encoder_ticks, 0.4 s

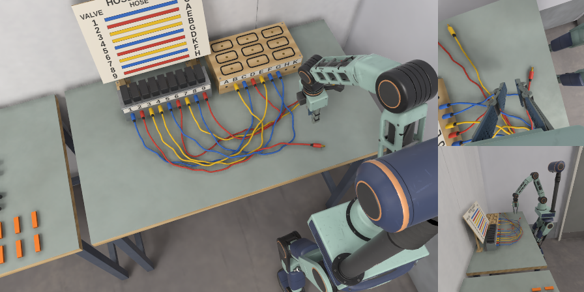R joints -1 19 6 119 -18 45 112, 435 -7 115, 0 -19 -98, -100 3 0, 26. Torso joints 380. Base. Camera -152 506 1295, 44 -12 -89, -33 -95 -3
2034,2261,2118,3402,1839,2565,3323,26,380,0,0,2048

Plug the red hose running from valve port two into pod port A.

1998,2237,2070,3496,1877,2542,3552,26,380,0,0,2048
